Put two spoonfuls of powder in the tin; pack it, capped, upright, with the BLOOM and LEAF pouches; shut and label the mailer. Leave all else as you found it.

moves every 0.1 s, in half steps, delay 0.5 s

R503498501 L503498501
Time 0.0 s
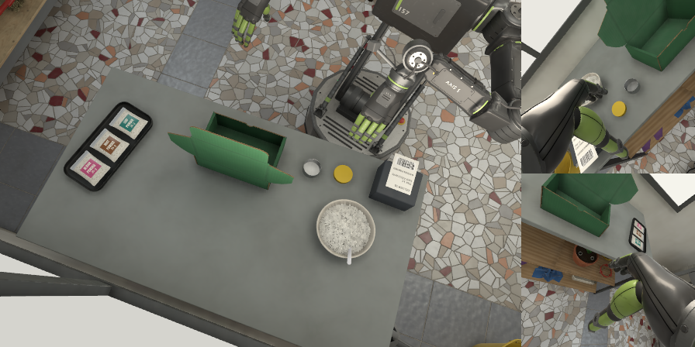C573 R509750444501600501440501420096t515488623i521606624m504606625r487607622l472604602e534707539 L583741363501600500560500580096t515512623i521394624m504394625r487393622l472396602e665710348

hold
R505496497
R510494493499498498500
R514492488498498497500e491522494
R517490482496496498500e487530487
R520488477498494497500
R524484472498492497500e481534472
R529480468499490498500
R531476467500488500500e477518462 Le501500502
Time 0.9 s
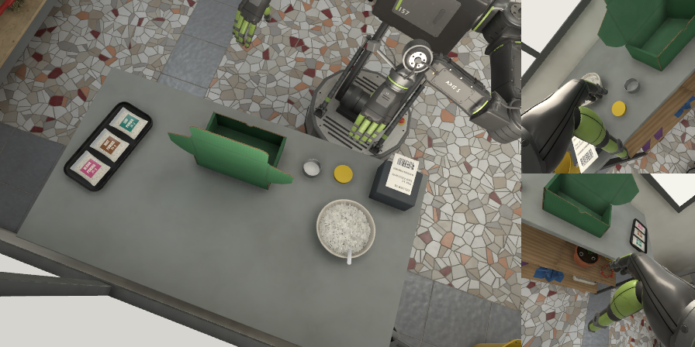C573 R510749443502600500440501420096t515488623i521606624m504606625r487607622l472604602e533708539 L583741363501600500560499580096t515512623i521394624m504394625r487393622l472396602e665710348

R531476467499488503500e478506464
R528472469501488504500e480500463
R525476476502490503500e482502466
R519478482502492503500e487498473
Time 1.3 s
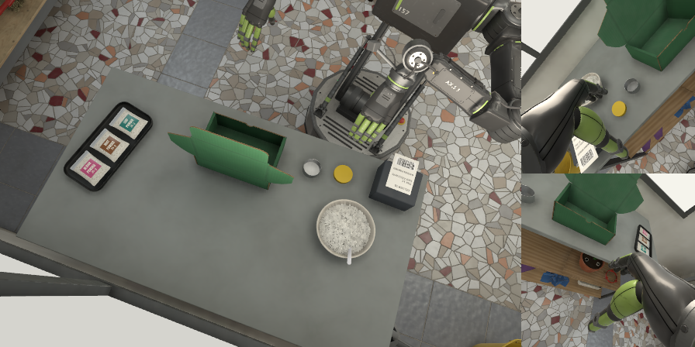C573 R515746437504600498445501416096t515488623i521606624m504606625r487607622l472604602e528718532 L583741363501600500560500580096t515512623i521394624m504394625r487393622l472396602e665709348

R514486488
R508492494499498503500
hold
hold
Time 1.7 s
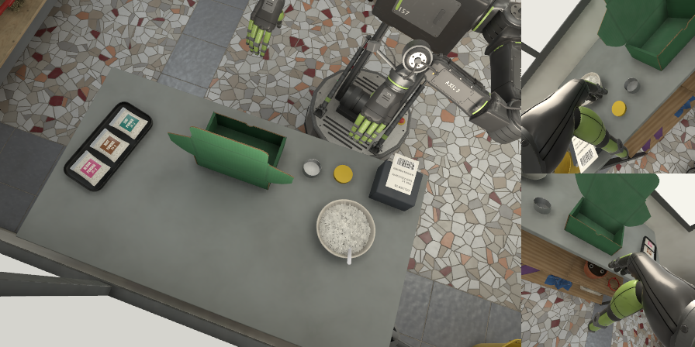C573 R520742431502600499452500412096t515488623i521606624m504606625r487607622l472604602e525719526 L583741363501600500560499580096t515512623i521394624m504394625r487393622l472396602e665710348

hold
hold
R503496501
R506496501
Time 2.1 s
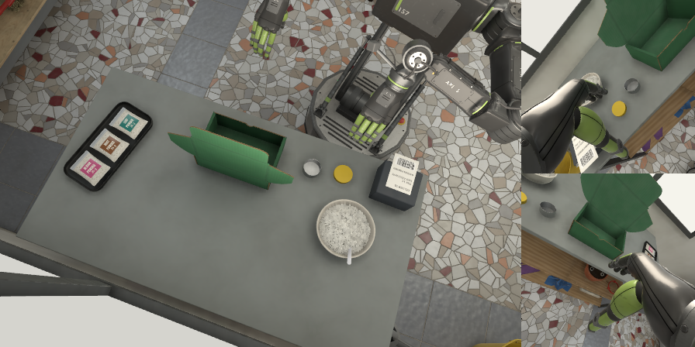C573 R522740429500600500454500411096t515488623i521606624m504606625r487607622l472604602e523718522 L583741363501600500560499580096t515512623i521394624m504394625r487393622l472396602e665710348

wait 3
B501498501
B504491504
B509483508
B514474512
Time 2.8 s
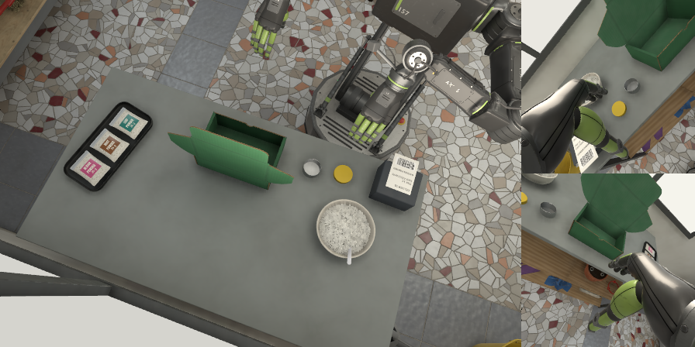C573 R522740429500600500454500411096t515488623i521606624m504606625r487607622l472604602e523718522 L583741363501600500560499580096t515512623i521394624m504394625r487393622l472396602e665710348

B518466515
B521458518
B524453521
B527448524
B530444526
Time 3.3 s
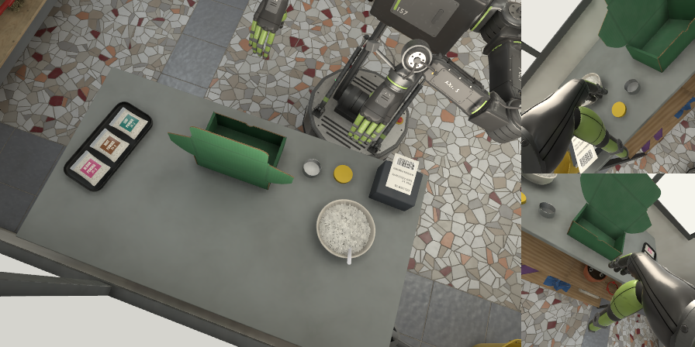C573 R520739428499600500455499411096t515488623i521606624m504606625r487607622l472604602e519718521 L582741363500600500559500581096t515512623i521394624m504394625r487393622l472396602e662710349

R500498500 B532440527
B533439527
B533438528
B532439528
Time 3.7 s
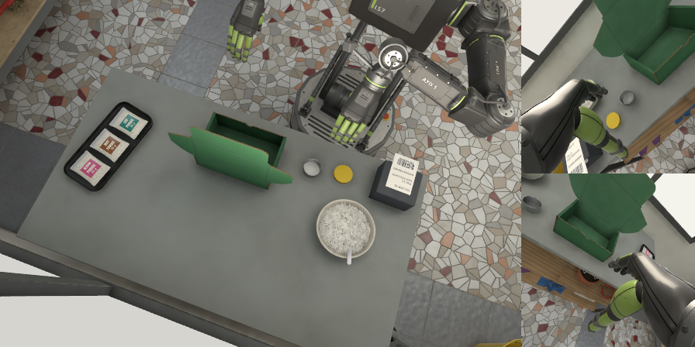C573 R502740425500600500460500408096t515488623i521606624m504606625r487607622l472604602e497718517 L568741363501600500555500584096t515512623i521394624m504394625r487393622l472396602e649710353

B531441527
B529444525
B527448523
B524454521
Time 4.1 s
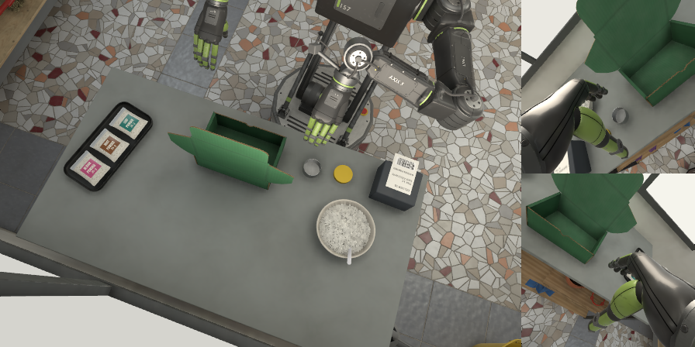C573 R474740416500600500469500405096t515488623i521606624m504606625r487607622l472604602e457718507 L545741361501600500547499588096t515512623i521394624m504394625r487393622l472396602e625710359

B521461518
B517468515
B513475511
B508484507
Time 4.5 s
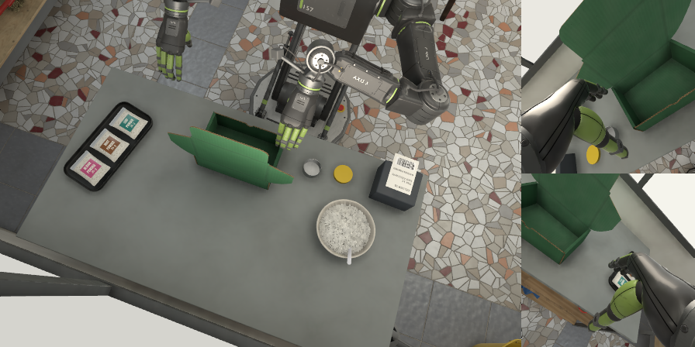C573 R453740408500600500475500403096t515488623i521606624m504606625r487607622l472604602e434718499 L528741358501600500541499591096t515512623i521394624m504394625r487393622l472396602e611710361

B503493503
hold
hold
hold
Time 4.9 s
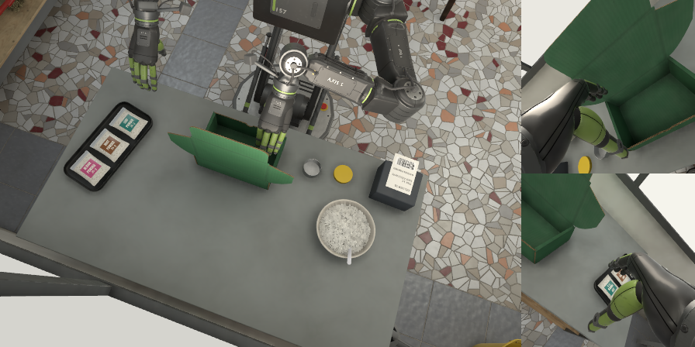C573 R436740400500600500481500402096t515488623i521606624m504606625r487607622l472604602e410718489 L513741354501600500535499594096t515512623i521394624m504394625r487393622l472396602e596710363

hold
hold
hold
hold
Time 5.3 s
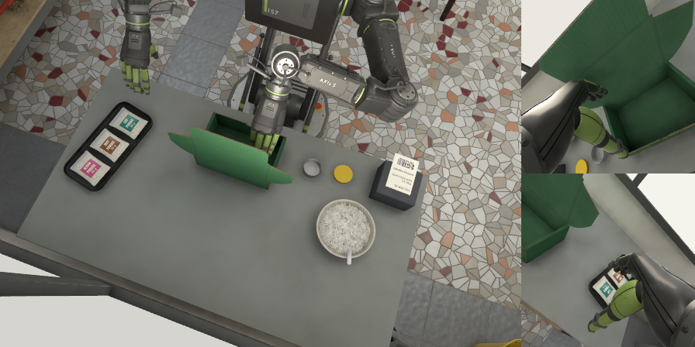C573 R434739399500600500482500402096t515488623i521606624m504606625r487607622l472604602e408718488 L512741354501600500534500594096t515512623i521394624m504394625r487393622l472396602e594710363

hold
hold
hold
hold
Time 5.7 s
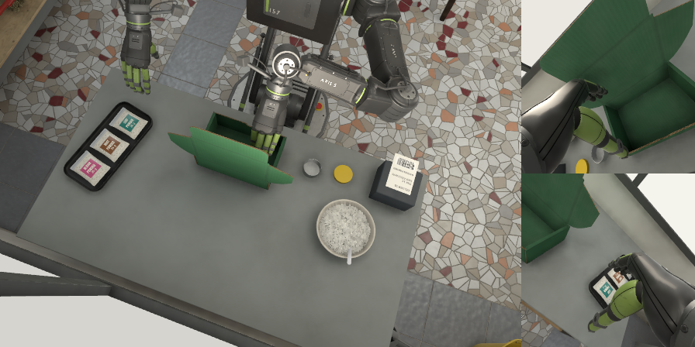C573 R433740399500600500482500402096t515488623i521606624m504606625r487607622l472604602e408718488 L511741354501600500534499594096t515512623i521394624m504394625r487393622l472396602e594710363

Li501500500m501500500r500516501l500505502
Li502500500r500544493l502529507
Lm502500500r502563465l506558492
Li502500500r503550448l507559464
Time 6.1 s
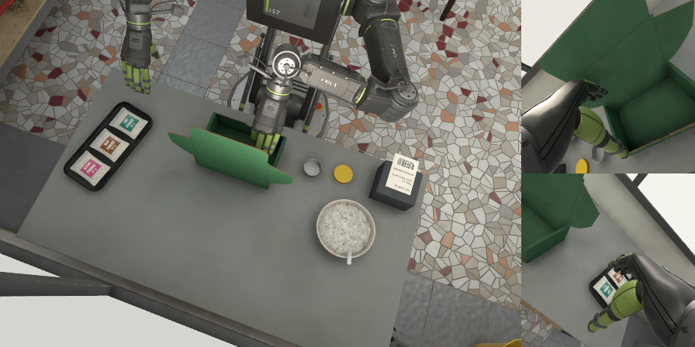C573 R434740399500600500482500402096t515488623i521606624m504606625r487607622l472604602e408718488 L511741354501600500534499594096t515512623i521394624m504394625r487393622l472396602e594710363

Lr502522456l505535455
Lr501504479l501508466
Ll500500486
Lr500500498l501500495
Lr500500496l501500497
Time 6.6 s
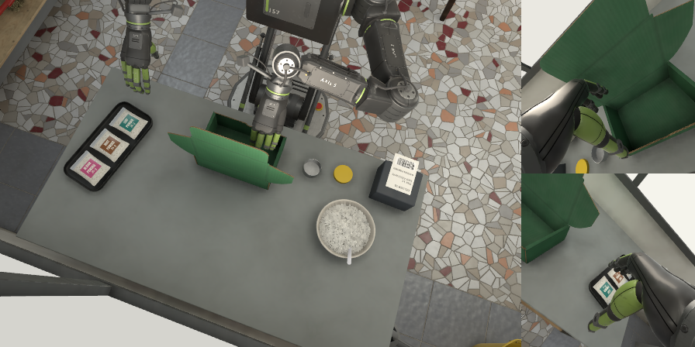C573 R434740399500600500482500402096t515488623i521606624m504606625r487607622l472604602e408718488 L511741354501600500534499594096t515512623i523395624m505394625r488437614l473426609e594710363

Ri501500500m501500500r500484501l500495502 Lr500499496
Ri502500500r500456492l502471507 Lr500500498l500500499
Rm502500500r502437465l506442492 Lr500500499
Ri502500500r503451448l507441464
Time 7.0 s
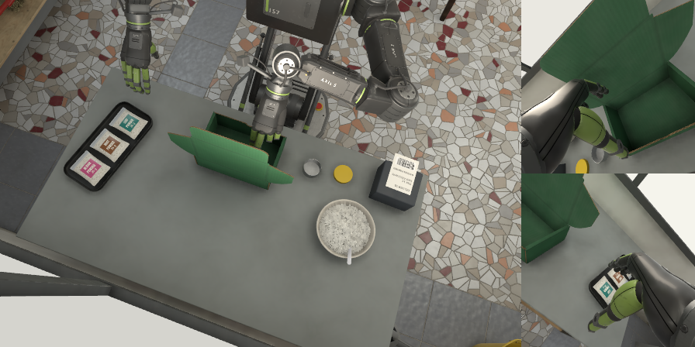C573 R434740399500600500482500402096t515488623i521606624m504606625r487607622l472604602e408718488 L511741354501600500534499594096t515512623i524395624m506394625r490460570l478461563e594710363

Rr503477456l505465455
Rl501491468
Rr500500495l500500488
Rr500500496l501500494 L504498499t500497501i500504501m500504500
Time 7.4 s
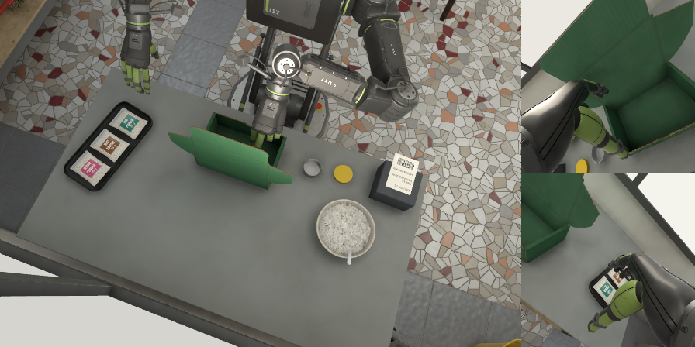C573 R434740399500600500482500402096t515488623i522605624m505606625r487576620l473587608e408718488 L511741354501600500534499594096t515512623i524395624m506394625r490460567l479461560e594710363

L526504492501488504500t500488501i500515501m500512500
Rr500500498l500501497 L553510481501476512500m500512500
Rr500500499 L570514475500468514500t500487500i500511500m500512500
L573514472502466513500t500489500i500511500m500512500
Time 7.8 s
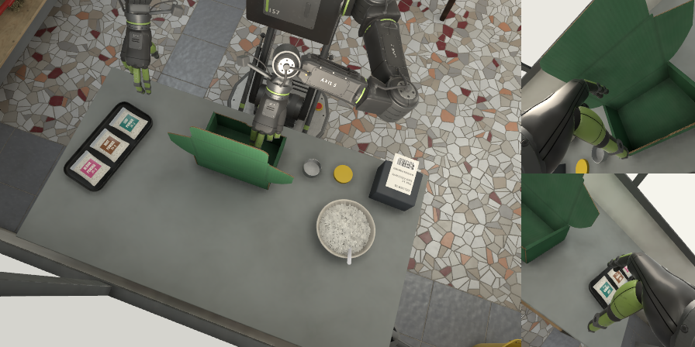C573 R434740399500600500482500402096t515488623i524605624m506606625r490540570l478539566e408718488 L511741354501600500534499594096t515512623i524395624m506394625r490460566l479461560e594710363

L572514464503466515500t500487500i500512500m500512500
L573518451502468513500t500486500i500511500m500512500e573514518
L572518442502470513500t500488500i500512500m500512500e568514522
L567516435502470513500t500490500i500512500m500512500
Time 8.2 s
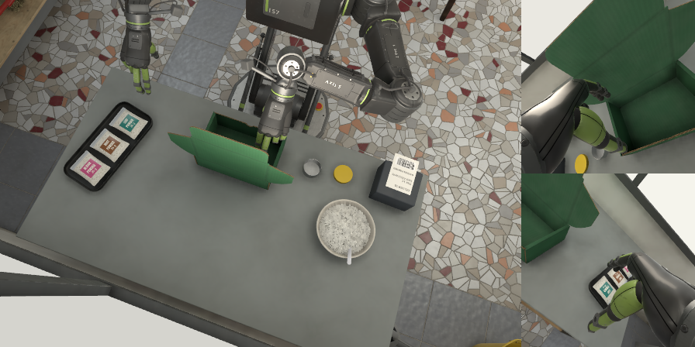C573 R433740399500600500482500402096t515488623i524605624m506606625r490540567l479539560e408718488 L516742352497600500526500596082t515503625i524408626m506404625r490460566l479461560e599712363

L558514439501468512500t500491500i500512500m500512500
L550510445499468513500t500491500i500506500m500505500
L544512447500468514500t500496500i500503500m500505500
L544512444500466514500t500497500m500503500
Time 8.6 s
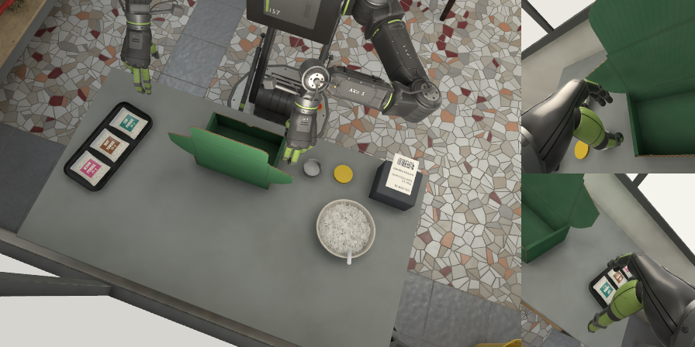C573 R434740399500600500482500402096t515488623i524605624m506606625r490540566l479539560e408718488 L531746344486599500502501600054t515488624i524420626m506418625r490460566l479461560e613716366

L545512441502466513500i500502499m500502499
L547512437502466513500t501487497i499507498m500506498r500499498l500500499e512504507
L546514433501466516500t500497499i500502499m500502499r500500499l501500500e509506506
L548514429500468514500t501488497i499505499m500506499r500500498l500500498e505508504
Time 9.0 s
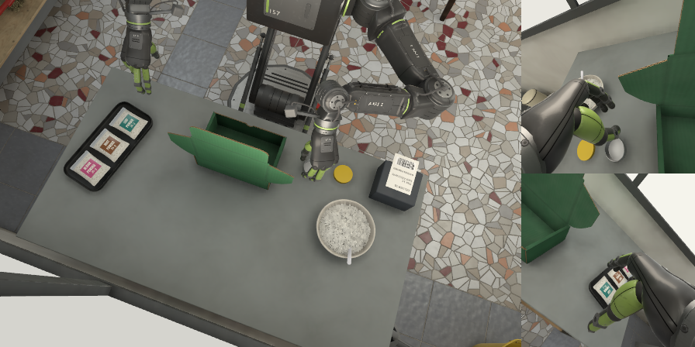C573 R434740399500600500482500402096t515488623i524605624m506606625r490540566l479539560e408719488 L544750329476597496476498597028t515475624i524434626m506431625r490460566l479461560e624720370

L549516426500468514500t499505501i500496501m500498501r500500501l500500501e497510499
L548514424500466514500e493508497
L548514424500466514500t499507502l500500501e486506493
L548514424502466513500e479506490
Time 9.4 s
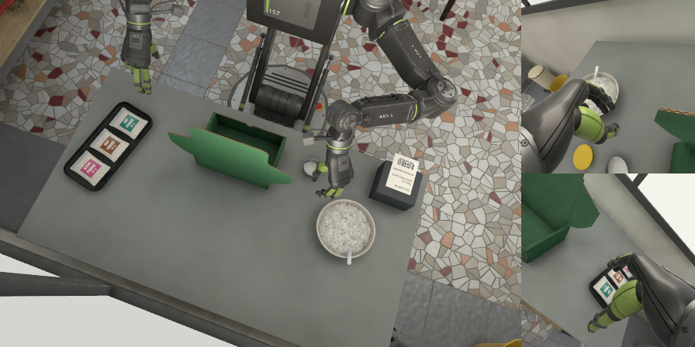C573 R434740399500600500482500402096t515488623i524605624m506606625r490540566l479539560e408719488 L552752317469595491456494589021t515472624i524436625m506435625r490460566l479461559e626722371

L548514424502466513500e473508489
L549516426500466514500e468506485
L546516425500468514500e463500484
L545514427500468514500
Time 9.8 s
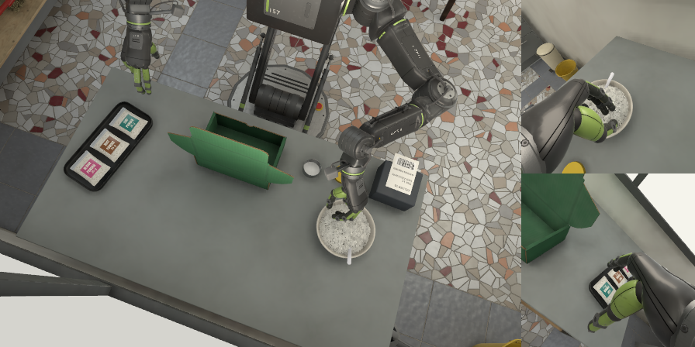C573 R434740399500600500482500402096t515488623i524605624m506606625r490540566l479539560e408718488 L563756298461590482434486574019t515470624i523436625m506436625r490460566l479461560e625724371

L531508453498478508500
L512502482499490503500
hold
hold
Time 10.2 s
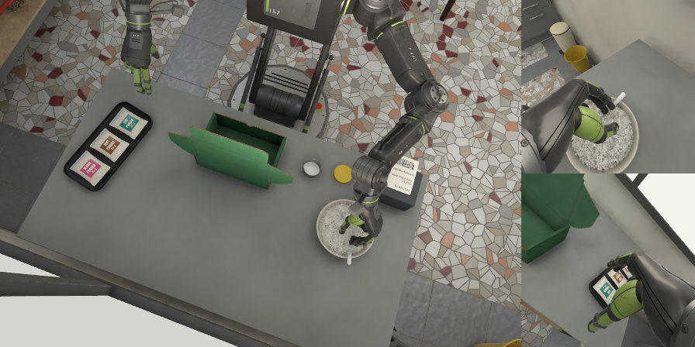C573 R434740399500600500482500402096t515488623i524605624m506606625r490540566l479539560e408718488 L572759283458587475421478558022t515472624i523435625m506435625r490460566l479461560e621725369

hold
hold
hold
L499494503
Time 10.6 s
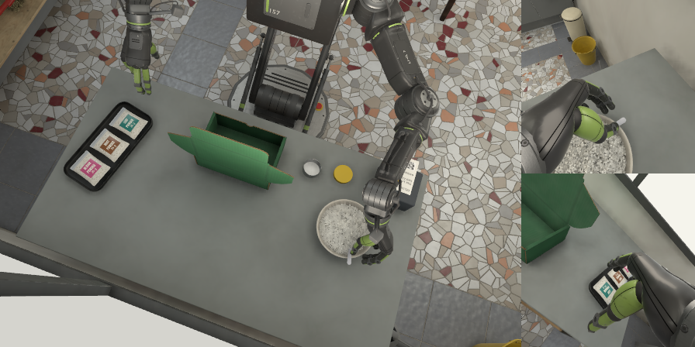C573 R434740399500600500482500402096t515488623i524605624m506606625r490540566l479539560e408718489 L578762272456584468415473544022t515472624i523435625m506435625r490460566l479461560e614724367

hold
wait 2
L494514499t500497500
L487530495500498500500t501493499i500502500m500502500r500500498l500500498
L484534494t500497499i500501500m500501500r500500499l501500500
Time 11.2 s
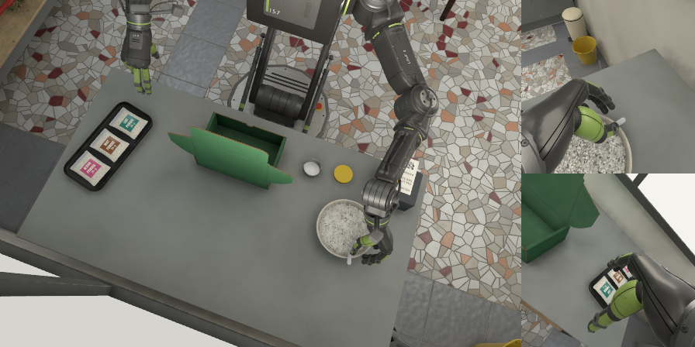C573 R434740399500600500482500402096t515488623i524605624m506606625r490540566l479539560e408718489 L578761272457584468415473544022t515472624i523435625m506435625r490460566l479461560e614724367

L487528495t500495499i500503500m500503500r500500498l501500498
L489522495t500503500i501500500m501500500r500500501l500500501
L492518496t500503501l500500501
Li500499500m500499500
